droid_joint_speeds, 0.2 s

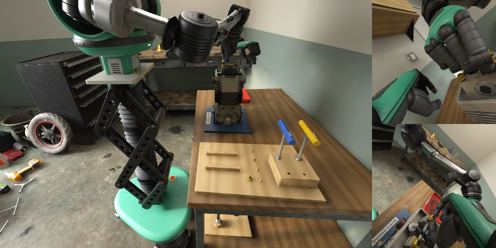R joints 69 13 -73 87 87 -65 -32, 408 140 1056, 0 4 -100, -12 99 4, 3, tips 17 33 106, 18 58 108, 7 43 71, -10 40 63, -22 40 57. L joints 23 37 -15 91 100 -56 -63, 536 157 1043, 31 -50 -81, -37 72 -59, 7, tips 15 -32 124, 15 -62 125, 6 -44 74, -10 -40 66, -22 -39 60. Torso joints 376. Base. Camera 313 -736 1242, -11 85 -51, 99 9 -6

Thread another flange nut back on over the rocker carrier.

[-0.03, 0.03, 0.01, 0.04, 0.00, 0.03, -0.01, 0.99, 0.000, 0.000, 0.000, 0.000, 0.000, 0.000, 0.000, 0.000, 0.000, 0.000, 0.000, 0.000, 0.000, 0.000, 0.000, 0.00, 0.00, 0.00, 0.00, 0.00, 0.00, 0.00, 0.93, 0.000, 0.000, 0.000, 0.000, 0.000, 0.000, 0.000, 0.000, 0.000, 0.000, 0.000, 0.000, 0.000, 0.000, 0.000, 0.000, 0.000, 0.000, 0.00]
